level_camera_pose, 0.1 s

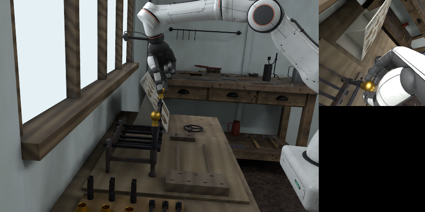R 19 233 1166, 19 92 -34, 18 31 93, 23, tips 21 44 176, 34 89 178, 8 88 178, -14 61 80, -31 59 72. Base. Camera 481, 1 26 97, 100 -5 0
R505558541519592466518531593023t500500500i500500500m500500500r500500500l500500500 B500500500

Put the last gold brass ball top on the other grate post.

R505558542519592466517531594008t501518495i498489497m500492496l501500500
